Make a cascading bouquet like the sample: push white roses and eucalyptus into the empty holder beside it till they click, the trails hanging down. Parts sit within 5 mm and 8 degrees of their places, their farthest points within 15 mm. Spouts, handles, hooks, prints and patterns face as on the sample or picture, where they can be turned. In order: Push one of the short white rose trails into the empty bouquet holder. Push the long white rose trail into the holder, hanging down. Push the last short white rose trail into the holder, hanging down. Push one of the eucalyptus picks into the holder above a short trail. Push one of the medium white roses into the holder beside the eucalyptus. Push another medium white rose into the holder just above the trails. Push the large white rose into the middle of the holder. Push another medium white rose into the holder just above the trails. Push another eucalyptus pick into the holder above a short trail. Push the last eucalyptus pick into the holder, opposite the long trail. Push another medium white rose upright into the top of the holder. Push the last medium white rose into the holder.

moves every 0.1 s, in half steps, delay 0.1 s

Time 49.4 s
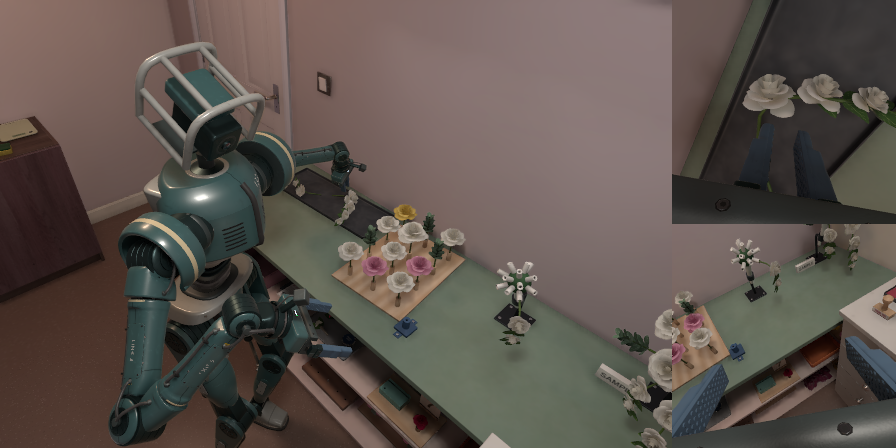C538 R506686397581551529534499406110e410709360 L511759646512595530456532416020e438703594

L462544583492492509500
L473544561495494506500
L487540536497496503500
L498532517
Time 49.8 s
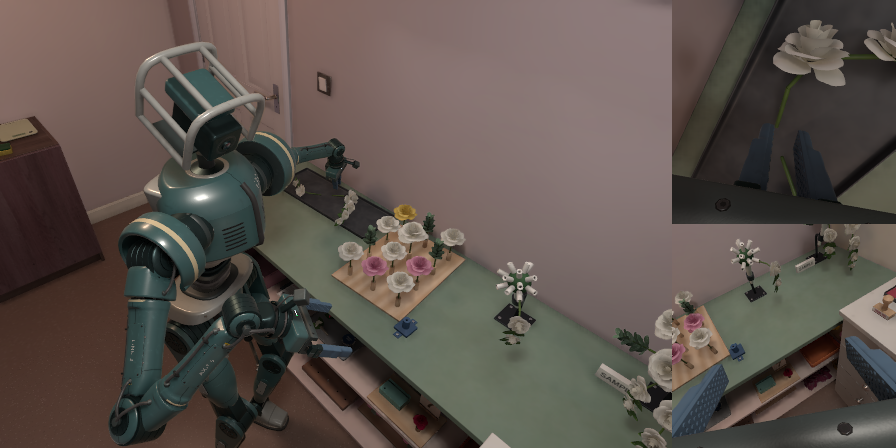C538 R506686397581551529534499406110e410709360 L505768661506597525459525412020e447702596

L500520506
hold
hold
hold
L506510500
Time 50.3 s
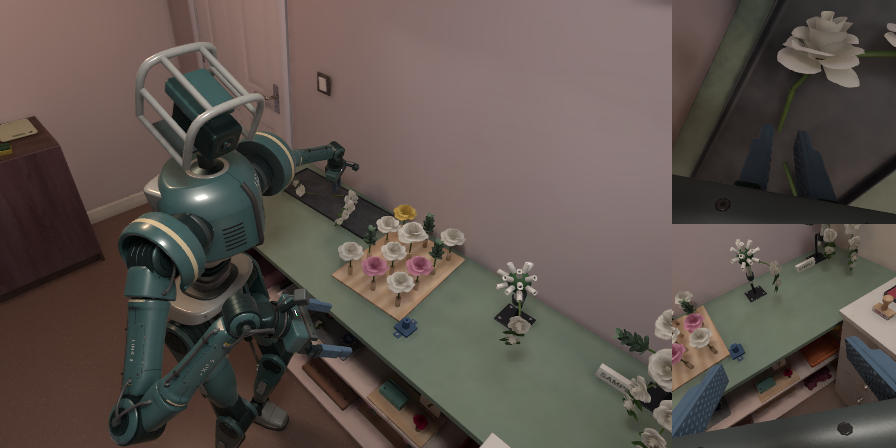C538 R506686397581551529534499406110e410709360 L505770662506596526459526412020e449702596

L511522499
L518530500499502502500
L521534500
L517534502
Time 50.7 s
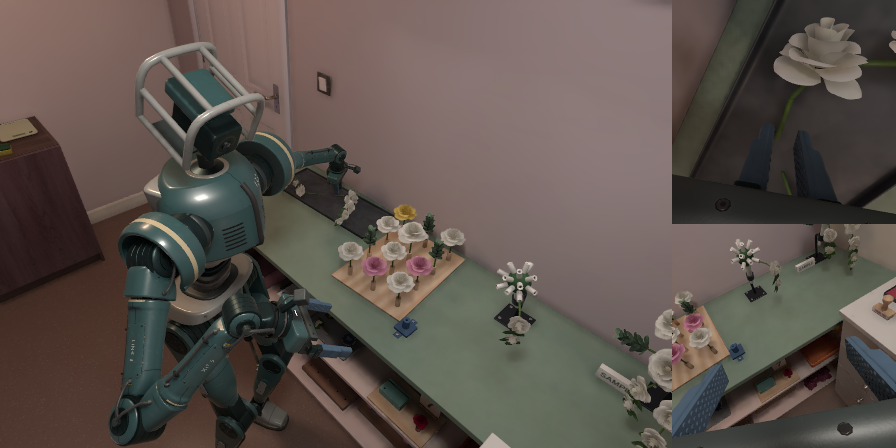C538 R506686397581551529534499406110e410709360 L508775662505597525458525413020e455704595

L509534505
L502528507
L500518506
L500510503
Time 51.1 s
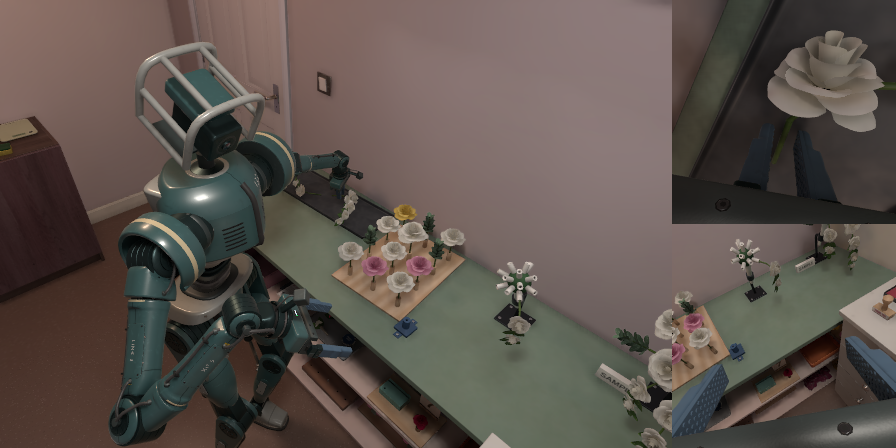C538 R506686397581551529534499406110e410709360 L509781663505597525458525412020e461705594

hold
hold
L500498500502500501480
hold
